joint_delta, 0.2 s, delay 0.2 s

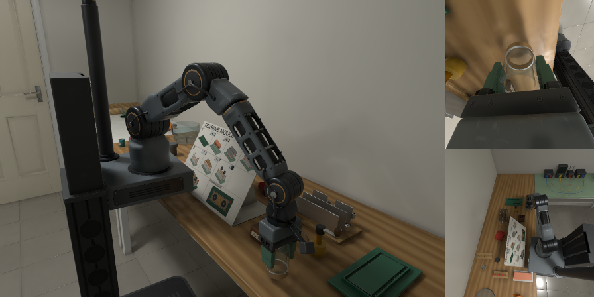R joints 72 55 83 0 42 -164, 227 -504 887, 0 0 -100, -100 -4 0, 57. Torso joints 583. Base. Camera -201 -940 1364, 49 82 -31, 86 -51 2

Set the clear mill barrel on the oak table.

R500512497500491500490 B500500500
